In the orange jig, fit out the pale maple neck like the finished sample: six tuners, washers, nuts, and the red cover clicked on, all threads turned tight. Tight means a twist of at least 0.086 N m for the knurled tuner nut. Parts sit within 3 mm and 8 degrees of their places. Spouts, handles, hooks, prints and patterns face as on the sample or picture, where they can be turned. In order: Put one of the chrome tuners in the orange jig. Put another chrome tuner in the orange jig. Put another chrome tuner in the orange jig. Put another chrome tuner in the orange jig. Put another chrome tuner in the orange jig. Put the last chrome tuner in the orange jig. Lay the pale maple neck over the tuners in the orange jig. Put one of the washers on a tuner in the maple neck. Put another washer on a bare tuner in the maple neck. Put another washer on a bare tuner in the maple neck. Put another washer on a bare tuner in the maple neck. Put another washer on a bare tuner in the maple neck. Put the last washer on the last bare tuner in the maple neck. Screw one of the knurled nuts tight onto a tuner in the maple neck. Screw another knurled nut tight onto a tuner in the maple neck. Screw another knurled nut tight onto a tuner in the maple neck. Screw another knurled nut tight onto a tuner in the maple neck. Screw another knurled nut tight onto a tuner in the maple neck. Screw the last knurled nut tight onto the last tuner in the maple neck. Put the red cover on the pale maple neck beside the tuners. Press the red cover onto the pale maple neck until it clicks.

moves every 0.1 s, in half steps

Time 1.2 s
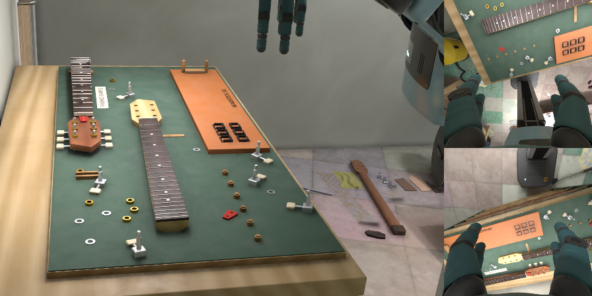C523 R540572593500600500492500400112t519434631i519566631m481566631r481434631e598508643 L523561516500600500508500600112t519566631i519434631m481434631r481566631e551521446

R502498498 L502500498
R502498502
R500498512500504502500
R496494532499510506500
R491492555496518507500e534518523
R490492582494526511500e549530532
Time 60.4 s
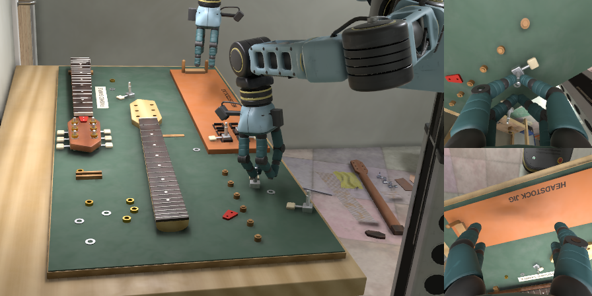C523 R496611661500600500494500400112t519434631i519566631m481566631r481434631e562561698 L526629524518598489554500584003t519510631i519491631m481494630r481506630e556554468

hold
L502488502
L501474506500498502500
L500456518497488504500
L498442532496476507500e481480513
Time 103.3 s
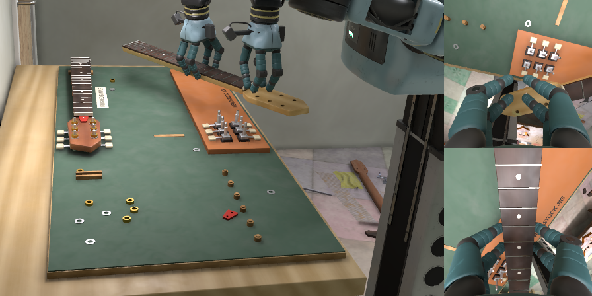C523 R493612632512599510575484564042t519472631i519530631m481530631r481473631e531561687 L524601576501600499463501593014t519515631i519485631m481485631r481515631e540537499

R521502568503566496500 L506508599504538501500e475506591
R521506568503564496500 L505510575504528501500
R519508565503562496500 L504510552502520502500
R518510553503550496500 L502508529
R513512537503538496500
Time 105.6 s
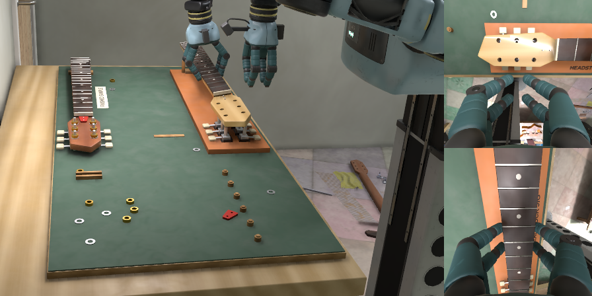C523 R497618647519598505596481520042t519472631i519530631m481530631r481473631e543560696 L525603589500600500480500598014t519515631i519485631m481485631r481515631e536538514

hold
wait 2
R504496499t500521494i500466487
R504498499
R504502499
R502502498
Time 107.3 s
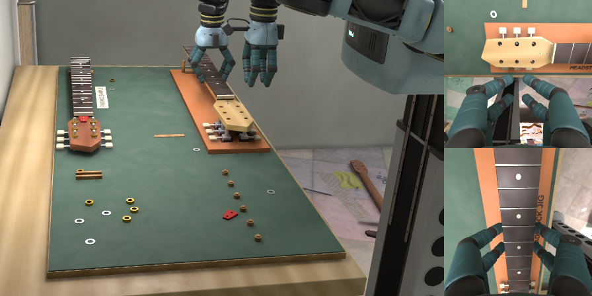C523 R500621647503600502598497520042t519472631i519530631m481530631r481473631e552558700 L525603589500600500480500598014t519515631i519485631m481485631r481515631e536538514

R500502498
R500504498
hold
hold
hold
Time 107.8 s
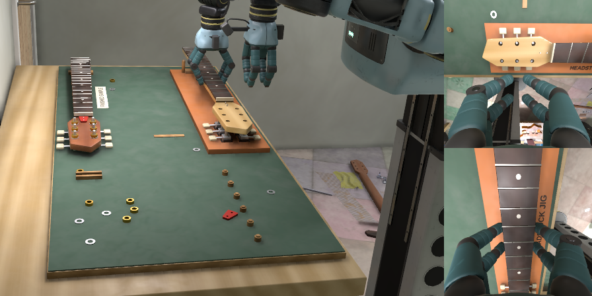C523 R499622647502600502598498520042t519472631i519530631m481530631r481473631e552558700 L525603589500600500480500598014t519515631i519485631m481485631r481515631e536538514

hold
R503496496502500502500
R503498496
R503500496
R502502498
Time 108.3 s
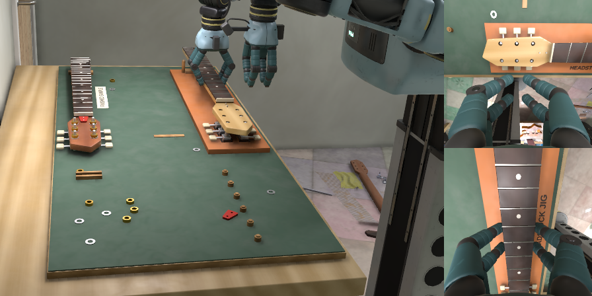C523 R499623647501600502598498520042t519472631i519530631m481530631r481473631e552558700 L525603589500600500480500598014t519515631i519485631m481485631r481515631e536538514

R502504498
R502508498
R502508498
R502510498
R502508498
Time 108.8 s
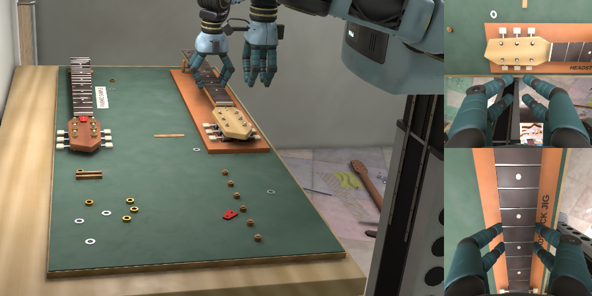C523 R499625647501600502598498520042t519472631i519530631m481530631r481473631e551559700 L525603589500600500480500598014t519515631i519485631m481485631r481515631e536538514

R504508499
R504506499
R504504499
R502502498
hold
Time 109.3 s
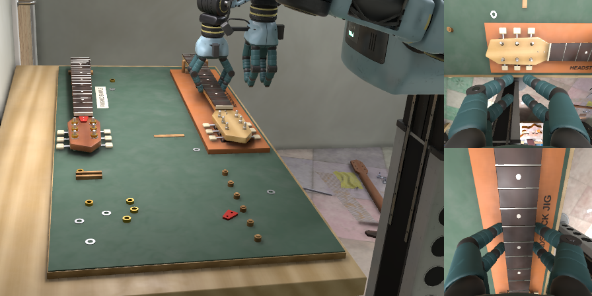C523 R499627647501600502598498520042t519472631i519530631m481530631r481473631e551559700 L525603589500600500480500598014t519515631i519485631m481485631r481515631e536538514

hold
hold
R502498498t500516496i500474492m500474492r500524492
Rt500505499i500491498m500491498r500508498
Rt500499500i500501500m500501500r500499500
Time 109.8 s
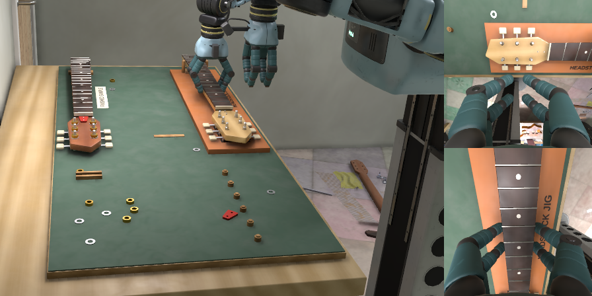C523 R499628647501600502598498520043t519472631i519531631m481530631r481472631e551559700 L525603589500600500480500598014t519515631i519485631m481485631r481515631e536538514

Rt500497500i500503500m500503500r500497500
Rt500496500i500505500m500505500r500496500
Rt500488500i500512500m500512500r500487500
Ri500509500m500509500
Rt500493500i500505500m500505500r500492500
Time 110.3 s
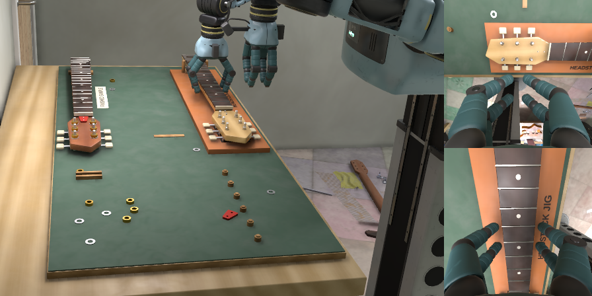C523 R499628647501600502598498520064t519460631i519541631m481540631r481461631e551559700 L525603589500600500480500598014t519515631i519485631m481485631r481515631e536539514

Rt500499500
hold
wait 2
R502490498
R502476498
R502454498
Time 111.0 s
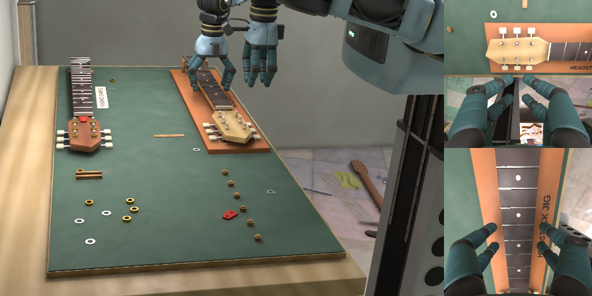C523 R499626647501600502598498520066t519459631i519541631m481541631r481459631e551559700 L525603589500600500480500598014t519515631i519485631m481485631r481515631e536539514

R502434498
R502422498
R502422498
R502444498
hold
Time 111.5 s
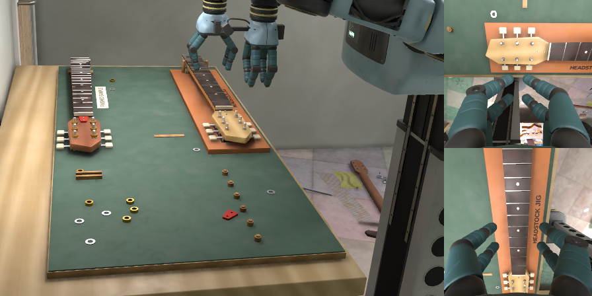C523 R499612647501600502598499520066t519459631i519541631m481541631r481459631e552557700 L525603589500600500480500598014t519515631i519485631m481485631r481515631e536539514

R502490498
R502496498
hold
hold
B500496496
B498486484
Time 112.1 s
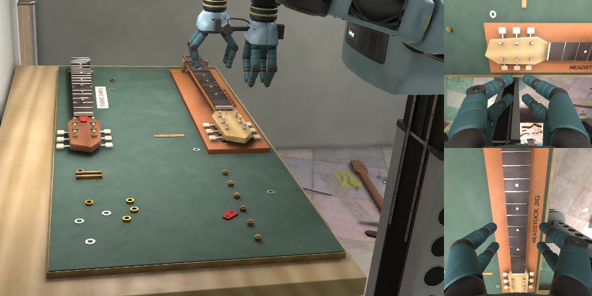C523 R500611648501600503598498519066t519459631i519541631m481541631r481459631e553557701 L525603590500600501481500598014t519515631i519485631m481485631r481515631e536539515

B496472470
B494464461
B495465462
B496475473
hold
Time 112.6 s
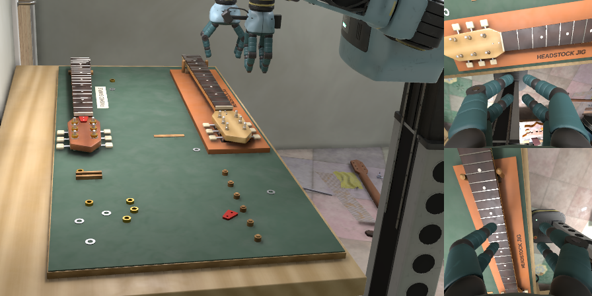C523 R508612679501600501600499508066t519459631i519541631m481541631r481459631e566557722 L526603618500600499492501600014t519515631i519485631m481485631r481515631e528538539

hold
L500498480
hold
hold
hold
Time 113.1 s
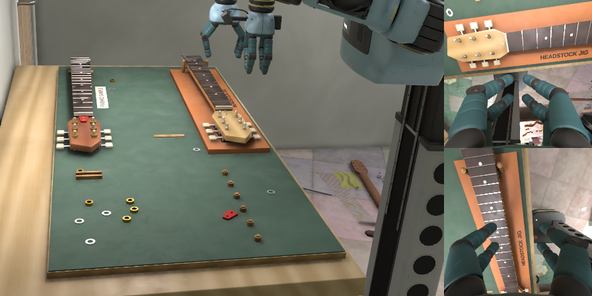C523 R507611675501600502600498508066t519459631i519541631m481541631r481459631e566557722 L526603615500600500492500600014t519515631i519485631m481485631r481515631e528539539

hold
hold
hold
hold
hold
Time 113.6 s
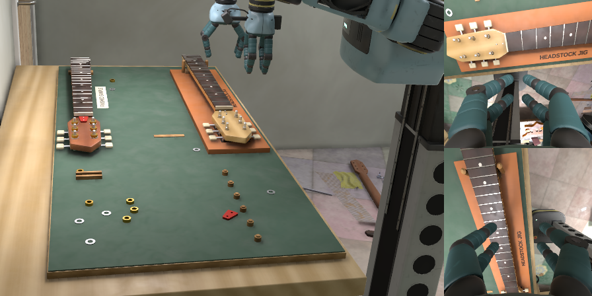C523 R507611675501600502600498508066t519459631i519541631m481541631r481459631e566557722 L526603615500600500492500600014t519515631i519485631m481485631r481515631e528539539

hold
hold
Rt500498500i500502500m500502500r500498500
Rt500491501i500509501m500509501r500491501
Rt500482501i500517501m500518501r500482501
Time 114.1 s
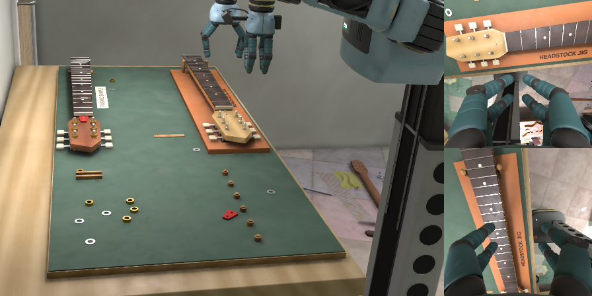C523 R507611675501600502600498508077t519453632i519546632m481546632r481454632e566557722 L526603615500600500492500600014t519515631i519485631m481485631r481515631e528539539

Rt500479500i500521500m500522500r500479500
Rt500484499i500517499m500517499r500483499
hold
hold
hold
R489498494500506502500t500502500i500498500m500498500r500502500 L503500484502496500500
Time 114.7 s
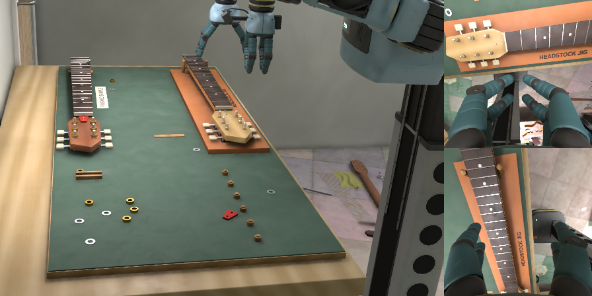C523 R507611675501600502600498508112t519434631i519566631m481566631r481434631e566557722 L526603615500600500492500600014t519515631i519485631m481485631r481515631e528539539

R473498491499514504500t500512500i500488500m500488500r500512500 L506500471502490500500
R450498486498526508500 L507498446504482499500
R433500480498536512500t500510499i500489499m500490499r500510499 L509498426505474497500
R409500475495548515500t500510499i500489499m500490499r500510499 L511498406505466497500
R389502471492558519500t500511498i500489499m500489499r500511500 L512500390507462495500
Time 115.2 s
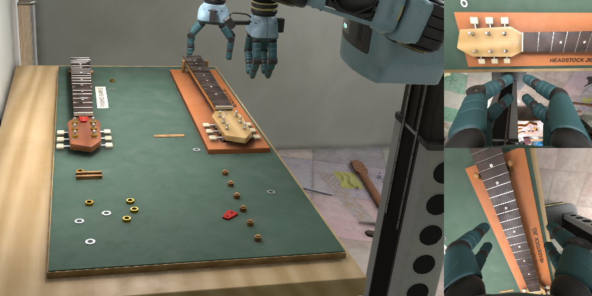C523 R496611673496600501599504489086t519449631i519552631m481552631r481448631e558559719 L527603604501600503478497598014t519515631i519485631m481485631r481515631e529538526

R369506469489568522500t500512490i500488491m500488492r500512493 L514500378507458495500
R358508467485576523500t500516485i500485486m500487487r500512488 L514500372507456493500
R349512467483580523500t500515484i500484483m500484483r500516482 L514502370506454493500
R347518469479580522500t500511488i500487486m500487486r500514485e417518436 L514502368506454491500
R349524469477580524500t500509492i500491490m500490489r500510489 L514502368506454491500
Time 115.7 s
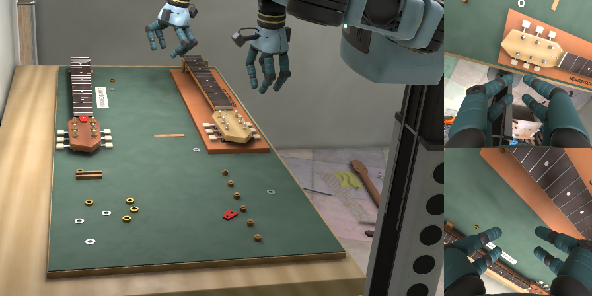C523 R466614666482598496579512440042t519472613i519530615m481530615r481469616e541564709 L529604579502599510449493586014t519515631i519485631m481485631r481515631e541540498

R351530472475578523500t500508496i500492495m500491494r500509494 L513502368506454491500e609522383
R357540473475576523500i500491498m500491497r500509497 L513504368504454491500e619524396
R366550475473572521500t500505500i500497499m500497499r500508498 L513506368504454489500
R388558479476562518500i500495499m500495499 L513508368504454489500
R411562484479548514500t500502499i500497498m500497498r500503498 L512510370504454489500
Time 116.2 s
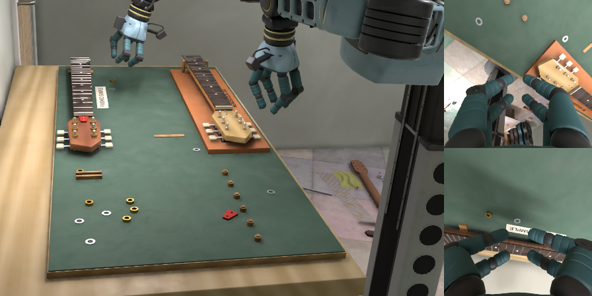C523 R436623660466594492536505407023t519481609i519521609m481521609r481481609e527569692 L531605551505599516423493564014t519515631i519485631m481485631r481515631e567546476

R441560490485532511500t500501500i500497500m500497500r500501500 L512512370504456489500
R466554497492520509500i500499500 L511512376504456489500
R484536499 L509514387502462488500
R496518501 L507516404502468490500
L505518427502476492500
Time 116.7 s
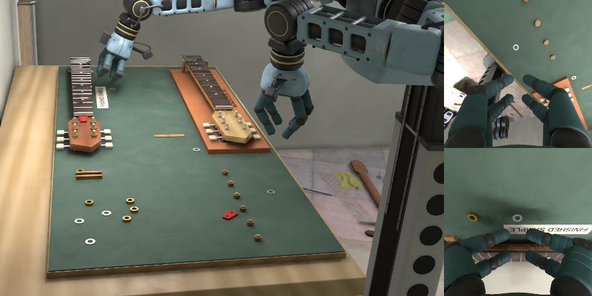C523 R428632659461592492521500402020t519482609i519518609m481518609r481482609e523573683 L533607527507597522408498538014t519515631i519485631m481485631r481515631e591555469

L504518448499482494500
hold
L503506486
hold
hold
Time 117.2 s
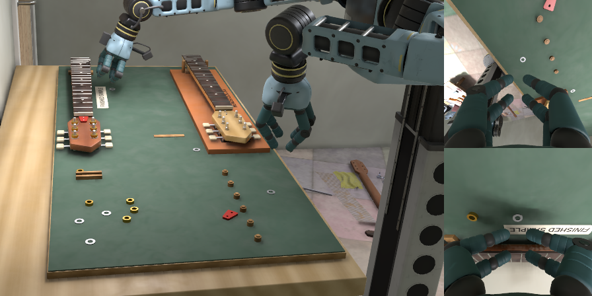C523 R428632659460591492521500402020t519482609i519518609m481518609r481482609e523573683 L533610520508597523405500531014t519515631i519485631m481485631r481515631e596556469

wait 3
R502500502
hold
hold
R502498502
hold
hold
R504498501
R504500501
R504508501
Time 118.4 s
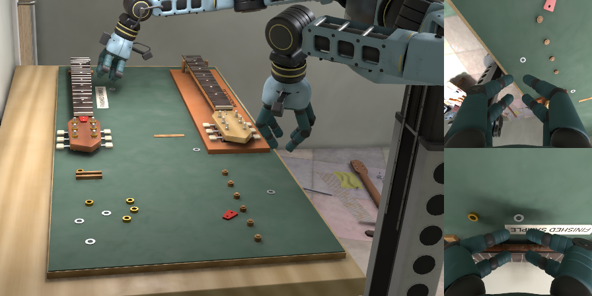C523 R428633659460591492521500402020t519482609i519518609m481518609r481482609e523573683 L533610520508597523405500531014t519515631i519485631m481485631r481515631e596556469

R502518498498502502500
R502528498
R502530498
R504526501500500500500
R504518501
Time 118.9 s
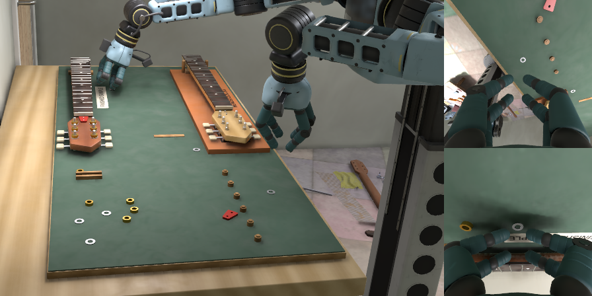C523 R428638659460591491520499402020t519482609i519518609m481518609r481482609e523575682 L533610520508597523405500531014t519515631i519485631m481485631r481515631e596556469

hold
hold
hold
Rt500505500i500495500m500495500r500505500
hold
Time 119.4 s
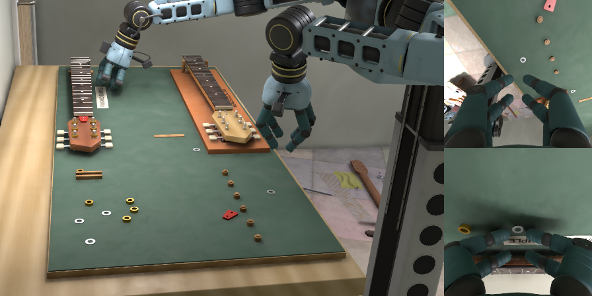C523 R428638659460591492520500402018t519483609i519517609m481517609r481483609e523575681 L534610520508597523405500531014t519515631i519485631m481485631r481515631e596556469

Rm500495500r500505500
Rt500505501i500495501m500495500r500505500
Rm500495500r500505500
Rt500505500i500495500m500495500r500505500
Rt500505500i500495500m500495500r500505500
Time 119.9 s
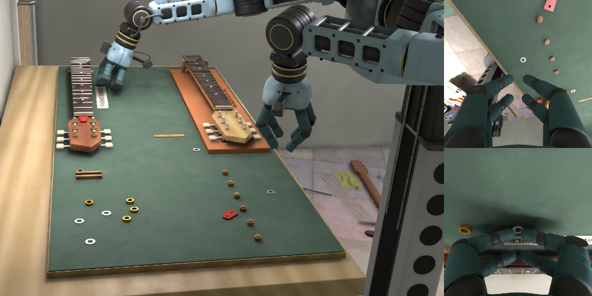C523 R428638659460591491520500402005t519490609i519511609m481509609r481491609e523575681 L534610520508597523405500531014t519515631i519485631m481485631r481515631e596556469

Rt500501500i500499500m500495500r500505500
Rt500501499i500498499m500499499r500501499
Rt500503497i500495496m500498497r500502497
hold
Ri500495497m500497497r500503497
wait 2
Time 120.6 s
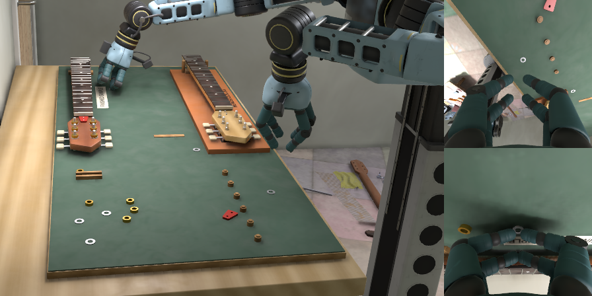C523 R428638659460591491520500402005t519490609i519511609m481506608r481494608e523575681 L534610520508597523405500531014t519515631i519485631m481485631r481515631e596556469

R502492500
R507482497500498500500
R517464487500494500500
R530452473500488500500t500503499i500496498m500499500r500501500
R550446455500480498500t500502499
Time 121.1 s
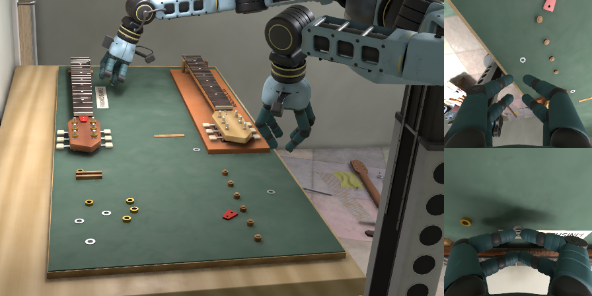C523 R431633656461591490524500403005t519490609i519511609m481506608r481493608e524574685 L533610520508597523405500531014t519515631i519485631m481485631r481515631e596556469

R565446440503474496500
R580450426503468495500
R590456418503464495500t500503499m500498499
R595464413501462494500i500495497m500498498r500502498
R598470410501460494500t500503498
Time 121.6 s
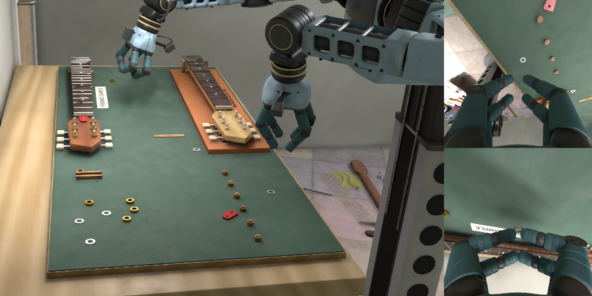C523 R447624640466593484546501411005t519490610i519511609m481506608r481493608e529572693 L533610520508597523405500531014t519515631i519485631m481485631r481515631e596556469

R600474408499460496500m500497498r500503498
R602478408499460496500
R602482408499460496500
R602486408499460496500
R602490408498458498500
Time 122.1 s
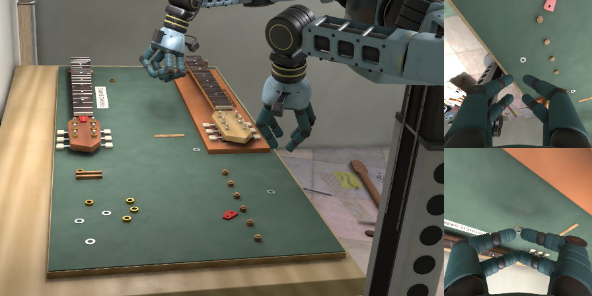C523 R468619621474593475569500428005t519490609i519511610m481506608r481494608e530571695 L534610520508597523405500531014t519515631i519485631m481485631r481515631e596556469

R602494408498458500500
R604496411498458500500e489502483
R604498411496460501500
R601498412496460501500
R599502414496462501500
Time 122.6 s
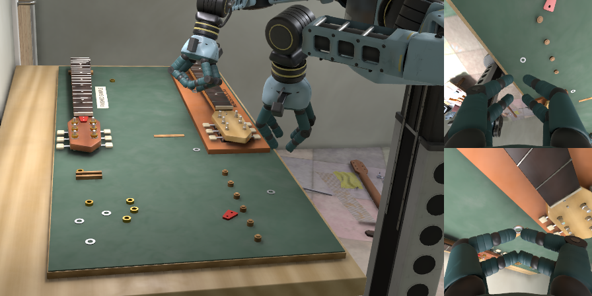C523 R489619602481592467587500451005t519490609i519511610m481506608r481494608e528573692 L534610520508597523405500531014t519515631i519485631m481485631r481515631e596556469

R589504422496466501500
R577508434494470501500
R559510451496476501500m500498499r500502499
R544510466496482501500t500502499i500496498m500499500r500501500
R526506481
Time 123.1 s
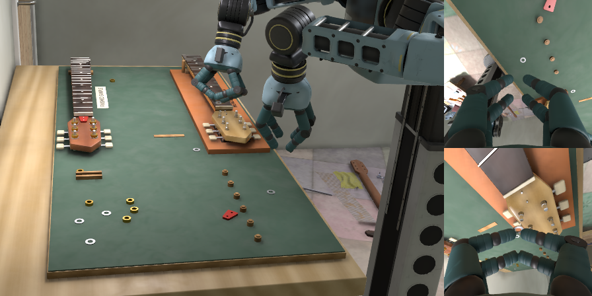C523 R503621589487591462595500468005t519490609i519511610m481506608r481493608e525576686 L534610520508597523405500531014t519515631i519485631m481485631r481515631e596556469

R514504493m500499499
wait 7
R502500502
hold
hold
hold
hold
hold
R501506506
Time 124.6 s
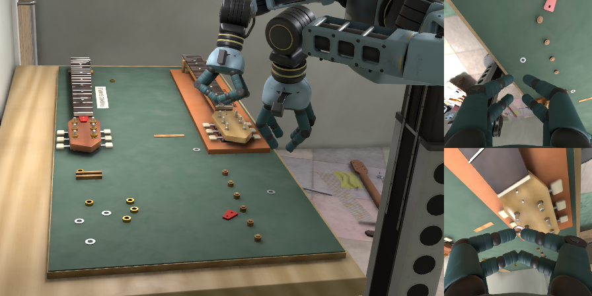C523 R504621589487591461595500468005t519490610i519511610m481507608r481493608e525576685 L534610520508597523405500531014t519515631i519485631m481485631r481515631e596556469

R500512508
R500516508
R499516504
R500514502
R502512500
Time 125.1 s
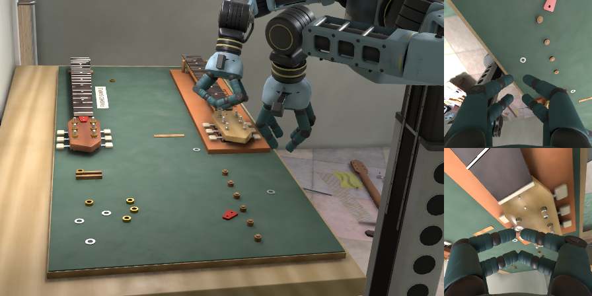C523 R503624590487591461595500468005t519490610i519511610m481507608r481493608e526578686 L534610520508597523405500531014t519515631i519485631m481485631r481515631e596556469

R504510501
R504510503i500497498r500501499
Rt500501500i500499500m500499500r500501500
Rt500499500i500501500m500501500r500499500
Rt500496500i500504500m500504500r500496500
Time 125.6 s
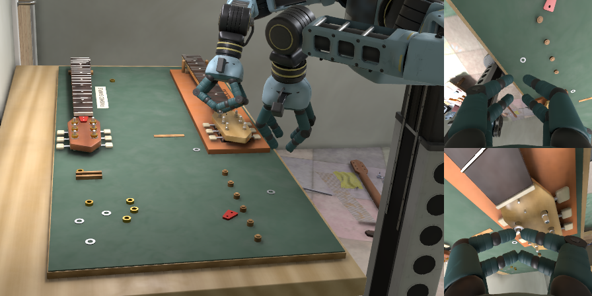C523 R504626590487591461595500468005t519490610i519511610m481507609r481493609e527578686 L534610520508597523405500531014t519515631i519485631m481485631r481515631e596556469

Rt500494500i500506500m500506500r500494500
Rt500496500i500503500m500507500r500493500
Ri500501499
hold
hold
Rt500500499
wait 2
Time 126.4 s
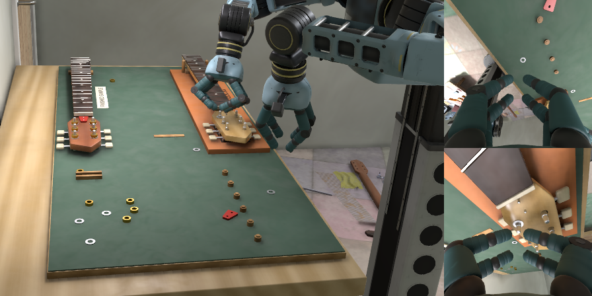C523 R504626590487591461595500468014t519485609i519515609m481515609r481485609e527578686 L534610520508597523405500531014t519515631i519485631m481485631r481515631e596556469

Lt500502501i500497501m500497501r500503501
Lt500515504i500485504m500485504r500515504
Lt500533503i500467504m500467504r500533504
Lt500543499i500457500m500457500r500544500
Lt500535496i500463497m500463497r500538497
hold
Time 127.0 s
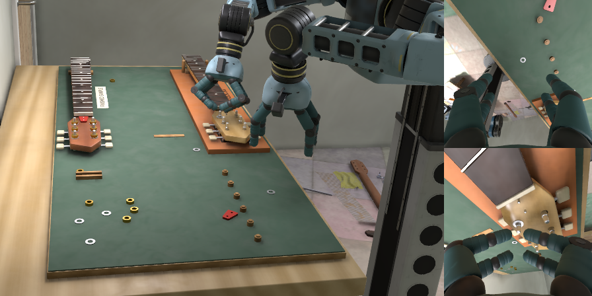C523 R504626590487591461595500468014t519485609i519515609m481515609r481485609e527578686 L534610520508597523405500531097t519558633i519445634m481445634r481555634e596556469

Li500489497r500511497
hold
Lm500498499
R499494504 L500504508t500488500i500511500m500511500r500489500
R492486511500502500500 L498512518m500511500r500488500
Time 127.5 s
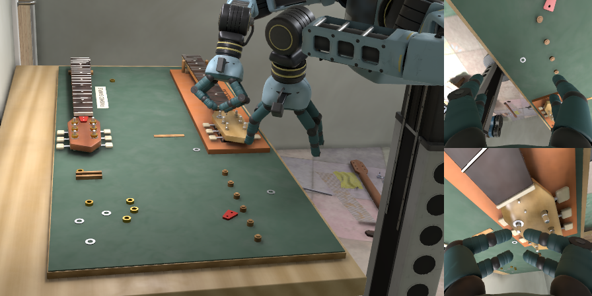C523 R503626590487591461595500468014t519485609i519515609m481515609r481485609e527578686 L533610520508597523405500531103t519559632i519440632m481440632r481560632e595556469

R481478523500506500500 L497532524t500489499i500511499m500511499r500490499
R468474538500510502500 L496556528t500490499i500510499m500509499r500491499
R452474556500514502500 L497578524t500488496i500510499m500510499r500490499
R436476573502518502500 L498592520t500487489i500512493m500511494r500489495
R426478585500522502500 L499590514t500482482i500513487m500512488r500488489
